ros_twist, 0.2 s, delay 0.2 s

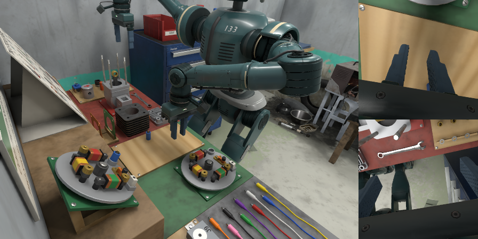R 356 -322 260, 0 0 -100, 0 -100 0, 110. L 406 143 70, 0 0 -100, 100 0 0, 27. Base. Camera 805 614 525, -54 -64 -54, -78 62 5

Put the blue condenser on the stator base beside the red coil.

right_twist: {linear: {x: 0.000, y: 0.000, z: 0.000}, angular: {x: 0.00, y: 0.00, z: 0.00}}
right_gripper: {position: 0.110}
left_twist: {linear: {x: 0.091, y: -0.177, z: -0.009}, angular: {x: 0.00, y: 0.00, z: 0.00}}
left_gripper: {position: 0.027}
cmd_vel: {linear: {x: 0.000, y: 0.000}, angular: {z: 0.00}}
